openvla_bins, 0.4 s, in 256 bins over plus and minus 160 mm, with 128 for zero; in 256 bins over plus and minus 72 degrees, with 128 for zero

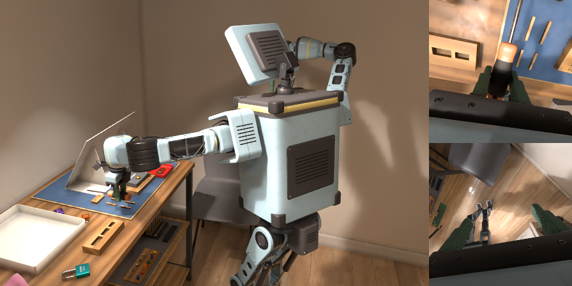R 355 -297 1867, -3 91 40, 85 -19 50, 110. L -380 215 1409, -3 91 41, 29 -39 87, 33. Base. Camera 1728, 3 -91 -40

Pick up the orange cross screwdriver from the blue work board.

128 128 128 128 128 128 255 137 124 150 128 128 128 0 128 128 128
